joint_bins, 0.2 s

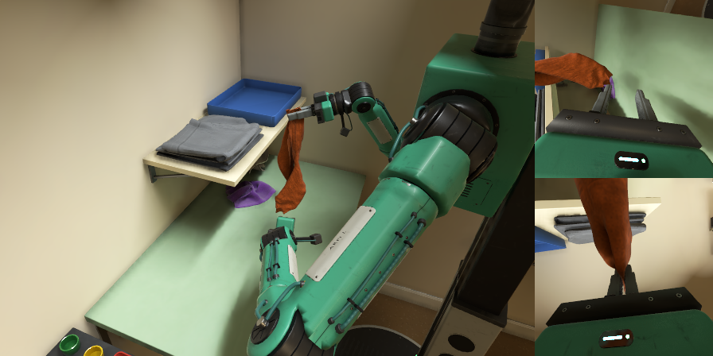R joints 17 17 -35 140 4 -73 22, 512 -45 513, 84 44 -31, -47 89 0, 6. L joints 25 58 -72 115 71 -17 57, 413 130 216, 28 -77 -57, -20 54 -82, 44. Torso joints 919. Base. Camera 63 836 953, 43 -71 -56, -85 -53 2

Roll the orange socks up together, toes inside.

126 132 130 127 135 137 127 12 128 128 128 128 128 128 128 103 128 128 128 128
